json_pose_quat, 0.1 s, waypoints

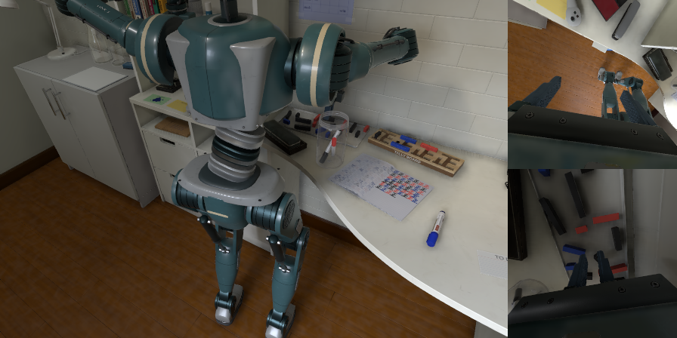R 507 -157 64, 2 8 -100, 99 -16 0, 19. L 313 337 354, 0 0 -100, 0 -100 0, 110. Base. Camera -684 -364 756, 71 33 -63, 38 -92 -5
{"right": {"position": [0.507, -0.157, 0.064], "rotation": [0.025, -0.761, -0.647, -0.032], "gripper": 0.019}, "left": {"position": [0.313, 0.337, 0.354], "rotation": [0.000, -1.000, 0.000, 0.000], "gripper": 0.110}, "base": [0.000, 0.000, 0.000]}

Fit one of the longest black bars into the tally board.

{"right": {"position": [0.511, -0.089, 0.056], "rotation": [0.020, -0.753, -0.657, -0.025]}, "left": {"position": [0.313, 0.337, 0.355]}, "base": [0.001, 0.000, 0.000]}
